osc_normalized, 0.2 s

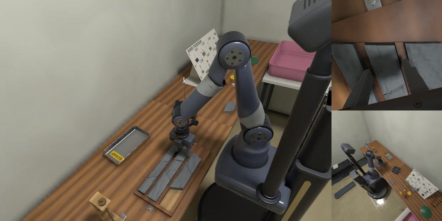R 334 138 51, 0 0 -100, -100 0 0, 49. Base. Camera -21 684 866, 47 -60 -64, -83 -55 -10

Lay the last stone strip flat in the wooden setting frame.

[-0.021, -0.147, 0.106, 0.000, -0.001, 0.007, -0.27, 0.000, 0.000, 0.000]
